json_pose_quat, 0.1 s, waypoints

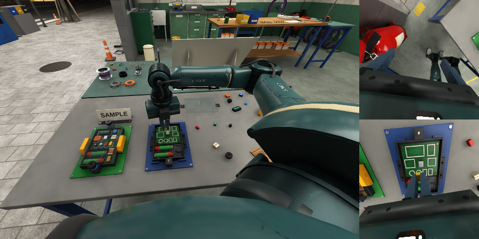R 418 -218 94, 0 -1 -100, -38 -93 1, 8. L 421 416 237, 0 0 -100, 0 -100 0, 110. Base. Head -37 44. Camera 95 -49 479, 58 -43 -69, -60 -80 0
{"right": {"position": [0.418, -0.218, 0.094], "rotation": [0.004, 0.981, -0.192, 0.003], "gripper": 0.008}, "left": {"position": [0.421, 0.416, 0.237], "rotation": [0.001, 1.000, 0.000, 0.000], "gripper": 0.110}, "base": [0.000, 0.000, 0.000], "head": [-0.640, 0.768]}

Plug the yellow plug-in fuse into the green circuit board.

{"right": {"position": [0.388, -0.238, 0.073], "rotation": [0.006, 0.968, -0.252, -0.003], "gripper": 0.000}, "left": {"rotation": [0.000, 1.000, 0.000, 0.000]}, "base": [0.000, 0.000, 0.001], "head": [-0.631, 0.764]}
